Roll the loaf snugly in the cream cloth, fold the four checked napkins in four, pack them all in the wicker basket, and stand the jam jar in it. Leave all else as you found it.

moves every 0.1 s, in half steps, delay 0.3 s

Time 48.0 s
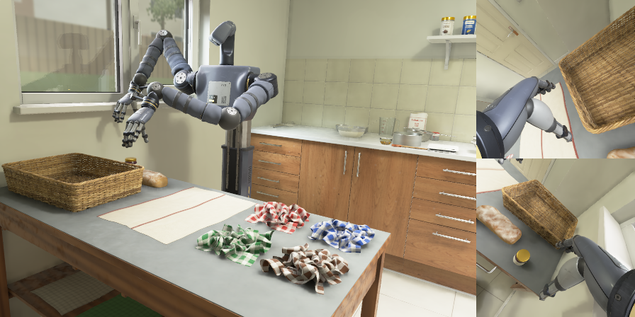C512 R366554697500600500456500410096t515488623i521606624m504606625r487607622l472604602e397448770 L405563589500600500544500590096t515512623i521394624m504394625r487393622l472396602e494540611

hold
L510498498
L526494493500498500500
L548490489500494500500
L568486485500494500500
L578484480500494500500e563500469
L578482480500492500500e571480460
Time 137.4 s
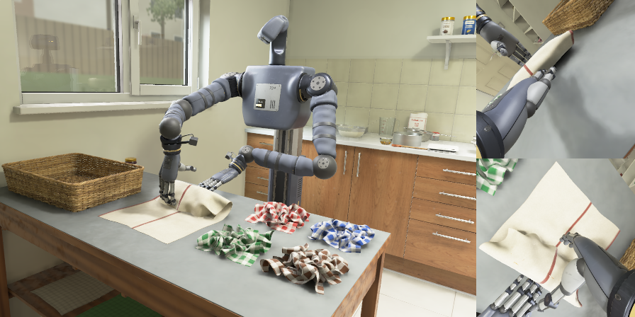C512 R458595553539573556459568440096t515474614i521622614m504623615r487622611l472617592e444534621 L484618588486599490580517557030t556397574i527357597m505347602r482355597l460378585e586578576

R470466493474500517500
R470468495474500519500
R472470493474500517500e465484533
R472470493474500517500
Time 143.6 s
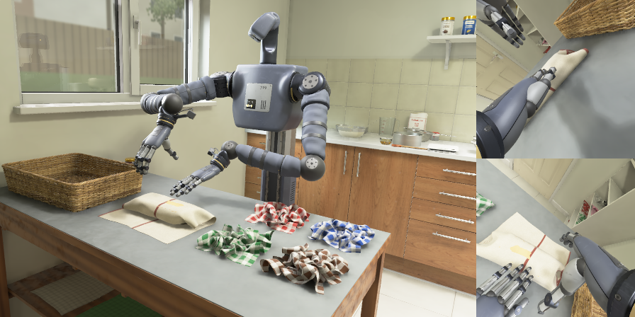C512 R439576545510599514444517419096t514472613i521622614m504623615r487623611l471618592e411528631 L467609563486598490580517557030t556397574i527357597m505347602r483358601l460378585e571575556

R510500516 L510500514e504500500 B509500500
R510500514 L508500514r500501500 B508500500
R508500510 L506498512r499497496 B506500500
R504500506 L504498506 B504500500
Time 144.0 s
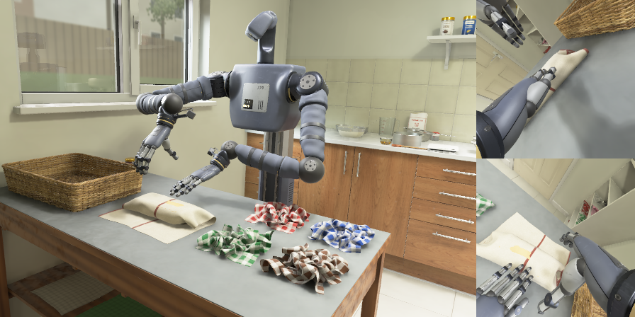C512 R439576545510598514444517419096t514472613i521622614m504623615r487623611l471618592e407529629 L467609563486598490580517557030t556397574i527357597m505347602r483358601l460378585e569576553

L502500504
hold
R502498502 Lr500497496
hold
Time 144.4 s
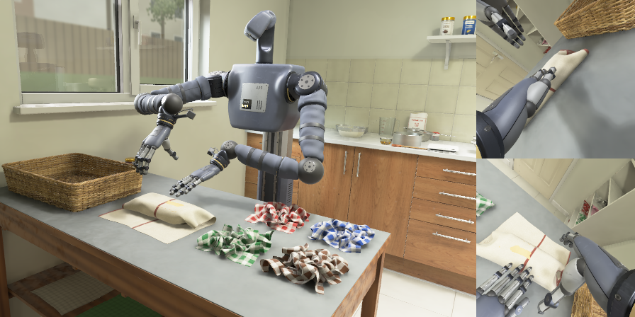C512 R439576545510598514444517419096t514472613i521622614m504623615r487623611l471618592e406529628 L467609563486598490580517557030t556397574i527357597m505347602r483358602l460378585e568576551

hold
R500502498 L514494496500502498500
R502504496498500502500 L530484489502504498500
R506506494496500504500 L550476481504506496500
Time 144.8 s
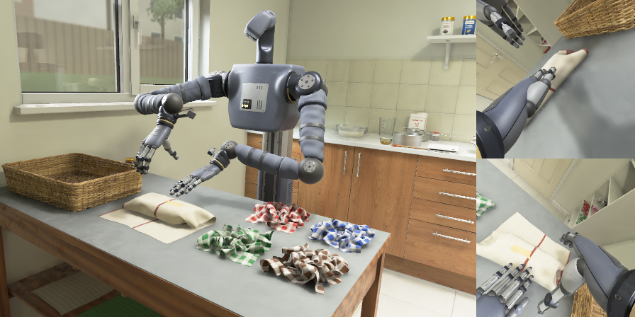C512 R439576545510598514444517419096t514472613i521622614m504623615r487623611l471618592e405529628 L467609564486598490580517557030t556397574i527357597m505347602r483358601l460378585e568576551

R508506494494500504500 L564470479504506494500
R506506492494500504500 L567466477504508494500
R504508492496500504500 L565466477504508494500e559462461
R506514492494500504500 L563470473504508492500
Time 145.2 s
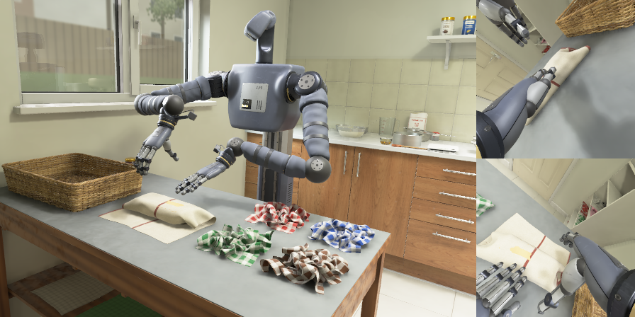C512 R440577544508599512444515419096t514472613i521622614m504623615r487623611l471618592e406530627 L475606561488599492583514555030t556397574i527357597m505347602r483358601l460378585e574574548

R510522492494500504500 L561472467504506492500
R512532492492500504500 L557474461504506494500
R514538490492500506500 L553476457504506494500
R516540490492500506500 L553476455504506494500
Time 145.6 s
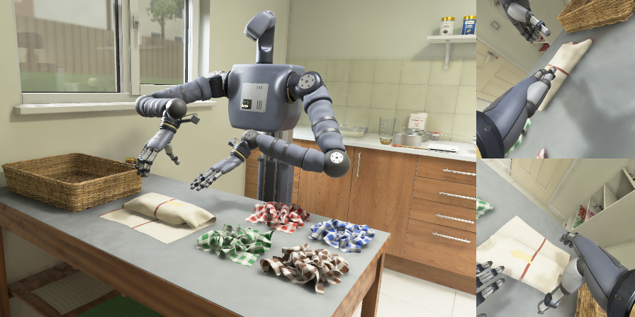C512 R440579543506599509444510418096t514472613i521622614m504623615r487623611l471618592e407531627 L488600556492600495586510551030t556397574i527357597m505347602r483358601l460378585e587567540

R516540490490500506500 L553476455504506496500
R516540490490500506500 L553476455502506496500
R514540492492500506500 L551478457502504494500
R512540494492500504500e512518496 L541482465502504496500
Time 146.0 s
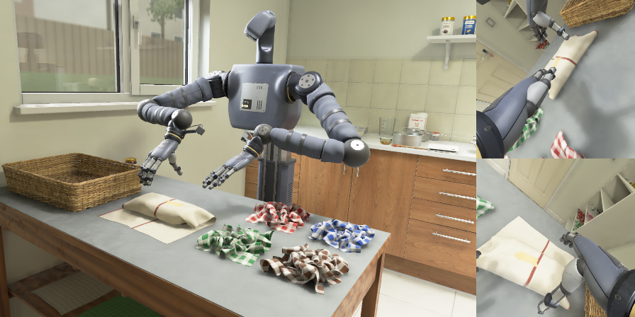C512 R444588540501600502443503418096t514472613i521622614m504623615r487623611l471618592e409536626 L501593546496600498589504546030t556397574i527357597m505347602r483358601l460378585e600556535

R508542494494500502500 L529486475502504496500
R504544498 L516494488
R502544500 L504498496
R500542500
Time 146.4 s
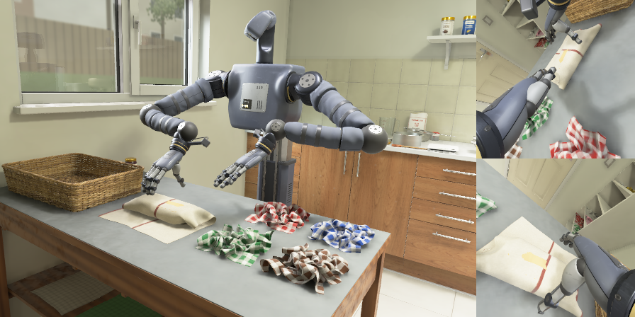C512 R446596538497600496443496418096t514472613i521622614m504623615r487623611l471618592e412541625 L511589538499600500590501543030t556397574i527357597m505347602r483358601l460378585e612544533

R500542500
R500534500
R500524500
R500512500
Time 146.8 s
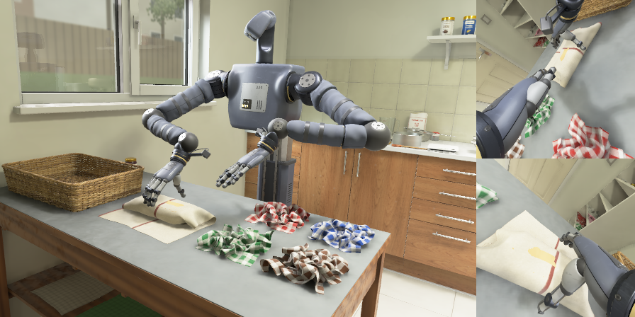C512 R447606537497600496444495418096t514472613i521622614m504623615r487623611l471618592e414546625 L512589537500600500591500543030t556397574i527357597m505347602r483358601l460378585e614541533

hold
hold
hold
R500500502t501506504i500493506m500491506r500492506l500491507
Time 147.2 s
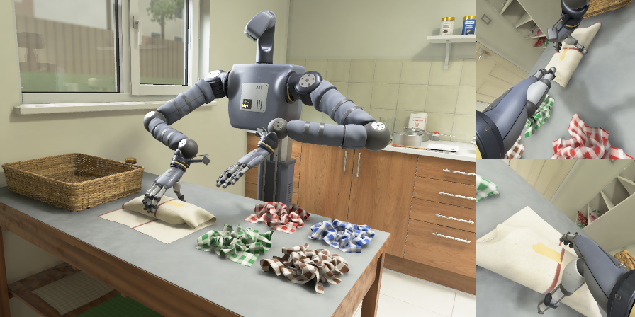C512 R447610537497600496444495418096t514472613i521622614m504623615r487623611l471618592e416548625 L512589537500600500590500543030t556397574i527357597m505347602r483358601l460378585e614541533

R500500504t501512507i500489508m500488508r500488508l500488509
R502500506i500487508m500488508r500488508
R504500506t500507504i500492504m500495503r500495503
R504500506t500504502i500495502m500496502r500496502e498496498
R504500506t500503502i500498501
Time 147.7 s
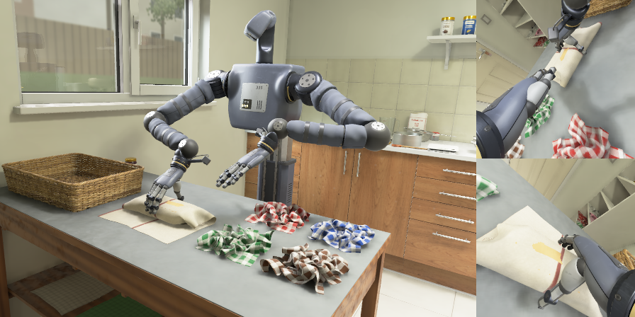C512 R447611538497600496443495418096t515480618i521614620m504613622r487614618l472605601e416548626 L512589537500600500590500543030t556397574i527357597m505347602r483358601l460378585e614541533

R506500508t500499499i500495503m500494502r500490502l500497502
R506502508500502500500t500498499i500499501m500499500r500499500l500502499
R504502508t500503501r500497500l499500500
R504500508t500508503i500498500m499500500l499500500
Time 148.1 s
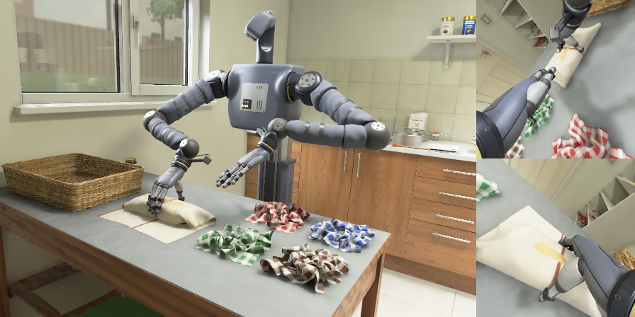C512 R448610539497600496444495418096t515485622i521608623m504608625r487608621l472603603e415548626 L512589537500600500590500543030t556397574i527357597m505347602r483358601l460378585e614541533

R504500506t500502501i500498501m500501500r500501500l500501500
R502500504t500502501i500496502m500498501r500497500l500498501
R502500502t500497499i500500501m500501500r500503500l500502499
Rl500503498
